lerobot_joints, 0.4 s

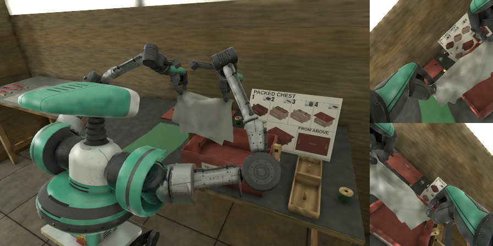R joints 127 71 -59 109 91 -96 29, 476 -294 1174, 17 2 -99, 97 16 17, 0, tips 15 39 123, 17 54 124, 7 45 65, -10 42 58, -22 41 53. L joints 136 10 -71 89 76 -98 67, 482 -96 1173, 17 -3 -99, -97 19 -17, 0, tips 15 -39 123, 16 -55 124, 7 -45 66, -10 -42 58, -22 -41 53. Torso joints 146. Base. Camera -293 -560 1499, 76 45 -47, 48 -87 -6
{"right_j1.pos": 126.8, "right_j2.pos": 71.4, "right_j3.pos": -59.4, "right_j4.pos": 108.7, "right_j5.pos": 90.5, "right_j6.pos": -95.7, "right_j7.pos": 28.8, "right_grip.pos": 0, "right_thumb_x.pos": 15.3, "right_thumb_y.pos": 38.5, "right_thumb_z.pos": 122.9, "right_index_x.pos": 16.5, "right_index_y.pos": 53.8, "right_index_z.pos": 124.0, "right_middle_x.pos": 6.7, "right_middle_y.pos": 44.5, "right_middle_z.pos": 65.3, "right_ring_x.pos": -10.4, "right_ring_y.pos": 41.9, "right_ring_z.pos": 58.4, "right_little_x.pos": -21.8, "right_little_y.pos": 40.7, "right_little_z.pos": 53.2, "left_j1.pos": 136.0, "left_j2.pos": 9.8, "left_j3.pos": -71.0, "left_j4.pos": 88.6, "left_j5.pos": 76.1, "left_j6.pos": -97.8, "left_j7.pos": 66.7, "left_grip.pos": 0, "left_thumb_x.pos": 15.3, "left_thumb_y.pos": -39.3, "left_thumb_z.pos": 123.1, "left_index_x.pos": 16.4, "left_index_y.pos": -54.6, "left_index_z.pos": 124.1, "left_middle_x.pos": 6.7, "left_middle_y.pos": -44.6, "left_middle_z.pos": 65.8, "left_ring_x.pos": -10.4, "left_ring_y.pos": -41.9, "left_ring_z.pos": 58.3, "left_little_x.pos": -21.8, "left_little_y.pos": -40.8, "left_little_z.pos": 53.1, "t1.pos": 145.7, "forward.pos": 0.0, "left.pos": 0.0, "turn_left.pos": 0.0}

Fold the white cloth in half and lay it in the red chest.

{"right_j1.pos": 126.9, "right_j2.pos": 71.0, "right_j3.pos": -59.5, "right_j4.pos": 108.7, "right_j5.pos": 90.3, "right_j6.pos": -95.8, "right_j7.pos": 29.1, "right_grip.pos": 0, "right_thumb_x.pos": 15.2, "right_thumb_y.pos": 40.1, "right_thumb_z.pos": 122.4, "right_index_x.pos": 16.6, "right_index_y.pos": 51.9, "right_index_z.pos": 123.3, "right_middle_x.pos": 6.7, "right_middle_y.pos": 44.6, "right_middle_z.pos": 65.9, "right_ring_x.pos": -10.6, "right_ring_y.pos": 42.1, "right_ring_z.pos": 58.4, "right_little_x.pos": -21.1, "right_little_y.pos": 40.7, "right_little_z.pos": 53.4, "left_j1.pos": 135.8, "left_j2.pos": 10.2, "left_j3.pos": -70.9, "left_j4.pos": 88.9, "left_j5.pos": 76.2, "left_j6.pos": -97.7, "left_j7.pos": 66.7, "left_grip.pos": 0, "left_thumb_x.pos": 15.3, "left_thumb_y.pos": -42.0, "left_thumb_z.pos": 122.3, "left_index_x.pos": 16.3, "left_index_y.pos": -52.1, "left_index_z.pos": 123.3, "left_middle_x.pos": 6.7, "left_middle_y.pos": -44.6, "left_middle_z.pos": 65.7, "left_ring_x.pos": -9.7, "left_ring_y.pos": -41.5, "left_ring_z.pos": 58.3, "left_little_x.pos": -21.2, "left_little_y.pos": -40.7, "left_little_z.pos": 53.7, "t1.pos": 145.8, "forward.pos": -9.1, "left.pos": -75.5, "turn_left.pos": -0.2}
